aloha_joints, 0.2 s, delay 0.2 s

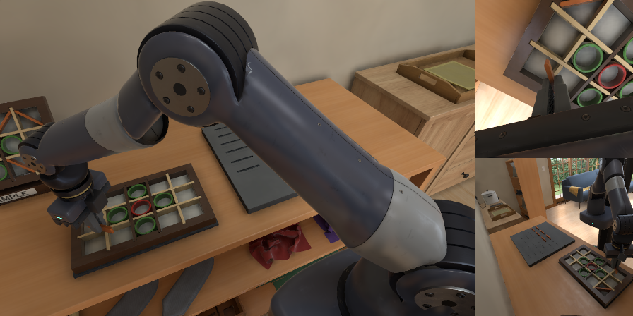R joints -49 60 58 0 62 -2, 448 441 80, 1 0 -100, 78 -63 1, 5. Torso joints 524. Base. Camera 6 302 605, 67 -30 -68, -41 -91 0
[-0.850, 1.048, 1.004, -0.006, 1.085, -0.038, 0.05, 0.524, 0.000, 0.000, 0.000]

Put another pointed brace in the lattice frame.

[-0.884, 1.119, 0.930, 0.002, 1.087, 0.094, 0.00, 0.524, 0.000, 0.000, 0.000]
